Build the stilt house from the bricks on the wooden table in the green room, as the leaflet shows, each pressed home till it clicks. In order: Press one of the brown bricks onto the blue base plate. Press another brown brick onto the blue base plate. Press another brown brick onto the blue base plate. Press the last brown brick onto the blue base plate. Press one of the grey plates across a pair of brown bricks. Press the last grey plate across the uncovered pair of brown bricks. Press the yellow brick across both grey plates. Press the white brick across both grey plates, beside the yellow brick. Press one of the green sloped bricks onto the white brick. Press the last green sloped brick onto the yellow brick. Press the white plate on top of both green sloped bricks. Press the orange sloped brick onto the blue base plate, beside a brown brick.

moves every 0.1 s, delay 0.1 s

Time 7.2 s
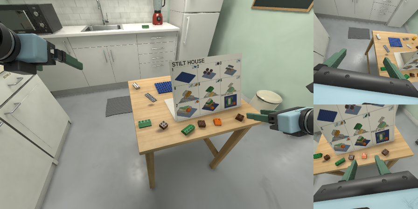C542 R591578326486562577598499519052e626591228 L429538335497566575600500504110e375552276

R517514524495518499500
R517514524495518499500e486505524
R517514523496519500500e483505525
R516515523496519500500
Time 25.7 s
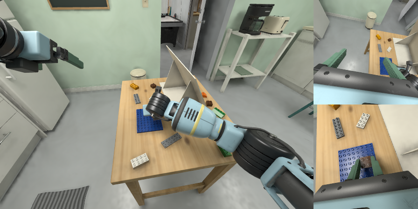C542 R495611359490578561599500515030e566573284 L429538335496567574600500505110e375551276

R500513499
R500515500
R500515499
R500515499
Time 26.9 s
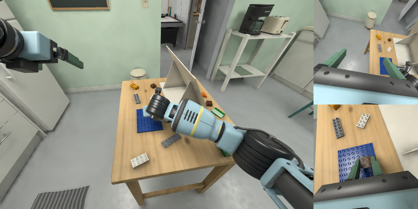C542 R495612359490577563599500515031e566574284 L429538335496567574600500505110e375551276

hold
hold
hold
hold
R500484501
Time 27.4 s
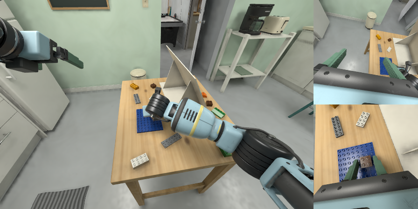C542 R495612359491579561599500515042e566573284 L429537335496567574600500505110e375551276

R500466501
R500453500500501500500
R500449500499502500510
R500446501499502500500
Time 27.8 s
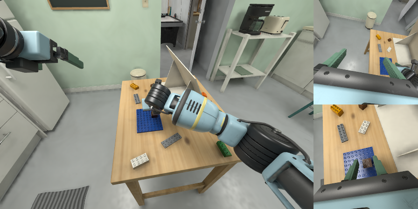C542 R495596359491579561599500514042e566564287 L429537335496567574600500505110e375551276

R500446501499502500500
R500447500499502500500
R500447500500502500500
R501446501500502500500
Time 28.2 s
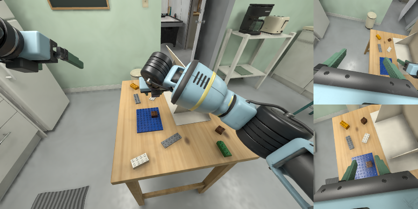C542 R495573359493579560599500511052e563551289 L429538335496567574600500505110e375551276

R503446501499502500500
R509449503499502500500
R517452505500502500500
R530461509500502501500
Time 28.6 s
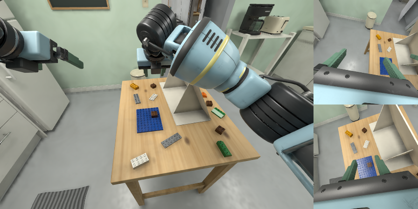C542 R498550360495580560600500508052e561537290 L429538335496567574600500505110e375551276

R541471512
R548484514500502500500
R551493514
R552498514499502500500
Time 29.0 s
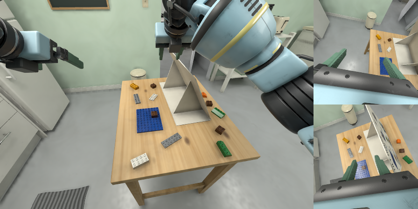C542 R514539364496580560600500506052e569533289 L429538335497567574600500505110e375551276

R552500515499502500500
R552501515500502500500
R552501514500502500500
R552501514499502500500
